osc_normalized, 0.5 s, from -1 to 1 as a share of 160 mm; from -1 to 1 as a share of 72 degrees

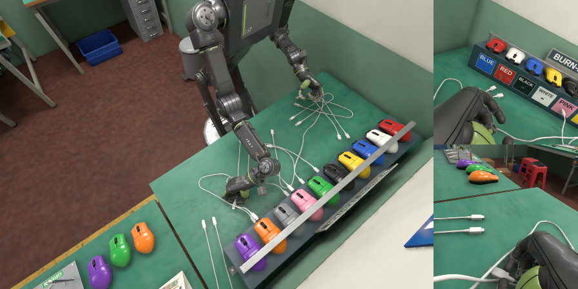R 540 -457 -4, 34 -36 -87, -73 -69 0, 2, tips 19 33 106, 18 57 108, 6 43 69, -10 40 62, -21 40 56. L 402 73 95, 50 -72 -47, -82 -57 0, 10, tips 17 -29 106, 17 -65 108, 6 -43 74, -10 -40 66, -21 -39 59. Base. Camera 688 -594 855, -42 25 -87, 59 81 -5

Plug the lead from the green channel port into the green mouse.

[-0.061, 0.066, 0.030, 0.000, 0.000, 0.000, 0.99, -0.003, 0.006, -0.003, -0.001, -0.006, -0.003, 0.000, 0.000, -0.022, 0.001, 0.003, -0.020, -0.003, 0.002, -0.018, 0.002, -0.004, -0.001, 0.000, 0.000, 0.000, 0.79, 0.000, 0.000, 0.000, 0.000, 0.000, 0.000, 0.000, 0.000, 0.000, 0.000, 0.000, 0.000, 0.000, 0.000, 0.000, 0.000, 0.000, 0.000]
